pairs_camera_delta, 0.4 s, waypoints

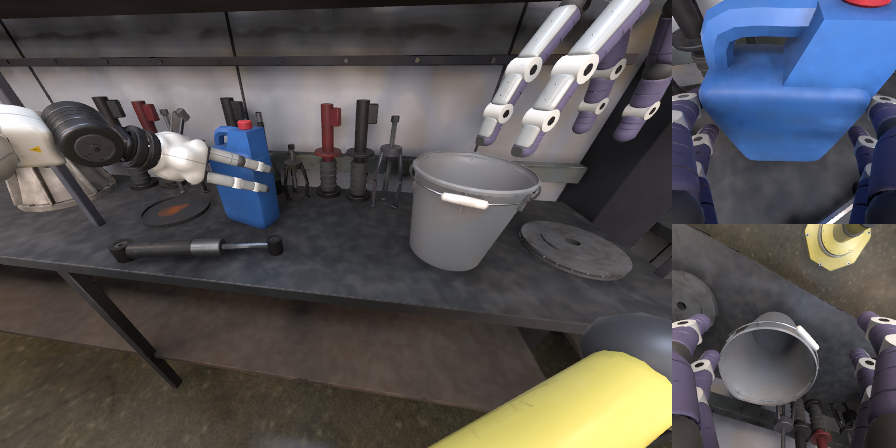R 353 -148 351, 0 83 56, -94 19 -28, 202, tips 29 -117 235, 29 116 235, -29 116 235, -29 -116 235. L -321 -164 710, 36 -2 93, 91 24 -35, 202, tips 29 117 235, 29 -117 235, -29 -117 235, -29 117 235. Camera 464, 0 -83 -56

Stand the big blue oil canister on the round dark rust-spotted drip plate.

R: position x=+0 y=+0 z=+0 rotation rx=+0.0 ry=-0.1 rz=+0.2 | L: position x=+4 y=-3 z=+10 rotation rx=+0.4 ry=-0.6 rz=-0.4
